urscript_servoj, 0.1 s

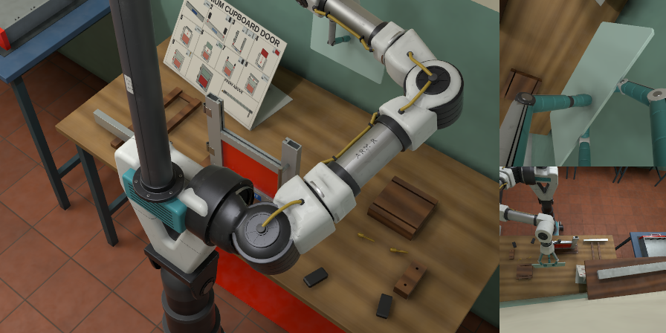R joints 111 19 -95 97 89 -84 78, 657 25 465, 35 1 -94, 94 -1 35, 28, tips 0 8 191, 22 16 199, -22 16 199. Torso joints 420. Base. Camera -460 -557 1569, 48 38 -79, 62 -79 0
servoj([1.9300, 0.3312, -1.6658, 1.6910, 1.5499, -1.4695, 1.3651])
rq_move(214)
set_thumb([0.000, 0.008, 0.191])
set_index([0.022, 0.016, 0.199])
set_middle([-0.022, 0.016, 0.199])
set_torso([0.420])
set_base([0.000, 0.000, 0.0000])

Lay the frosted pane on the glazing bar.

servoj([1.9319, 0.3274, -1.6642, 1.6899, 1.5522, -1.4718, 1.3667])
rq_move(200)
set_thumb([0.000, 0.036, 0.173])
set_index([0.017, -0.010, 0.194])
set_middle([-0.018, -0.010, 0.194])
set_base([-0.040, 0.007, 0.0001])
